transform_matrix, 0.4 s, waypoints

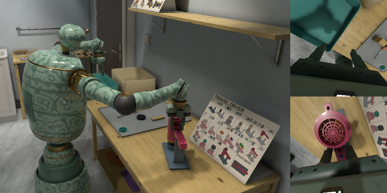R 409 -574 161, 0 0 -100, 85 -52 0, 41. L 439 301 210, 0 0 -100, 19 -98 0, 80. Base. Camera -426 -1387 792, 57 73 -38, 80 -60 3
right matrix: 0.521 0.853 0.004 0.409 0.853 -0.521 0.004 -0.574 0.006 0.002 -1.000 0.161; gripper: 0.041
left matrix: 0.982 0.186 0.001 0.439 0.186 -0.982 -0.001 0.301 0.000 0.001 -1.000 0.210; gripper: 0.080
base: 0.000 0.000 0.000

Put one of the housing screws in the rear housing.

right matrix: 0.528 0.849 0.005 0.412 0.849 -0.528 0.004 -0.570 0.006 0.002 -1.000 0.208
left matrix: 0.983 0.186 0.002 0.439 0.186 -0.983 -0.002 0.301 0.001 0.003 -1.000 0.210
